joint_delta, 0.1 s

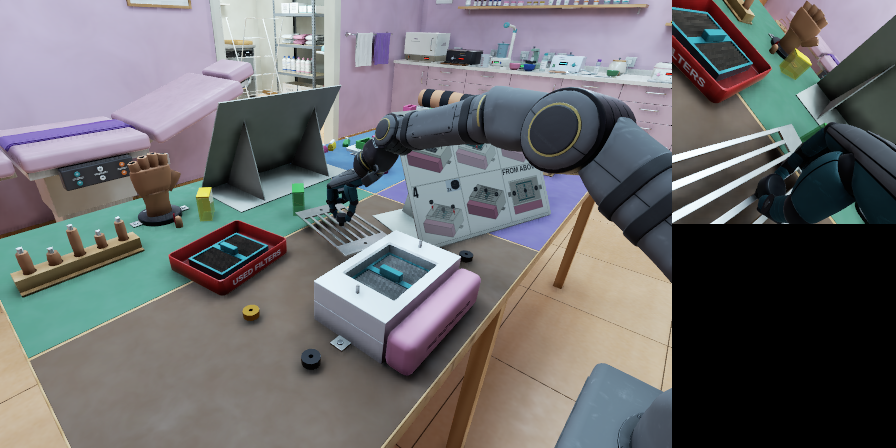R joints 25 58 14 53 12 39 -40, 674 -141 64, 0 0 -100, 98 20 0, 10, tips 13 23 104, 13 53 105, 6 37 53. Torso joints 513. Base. Camera 182 385 428, 61 -63 -47, -71 -70 2

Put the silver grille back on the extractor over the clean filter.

R466372448572486523624490t501513497i502489497m500500500
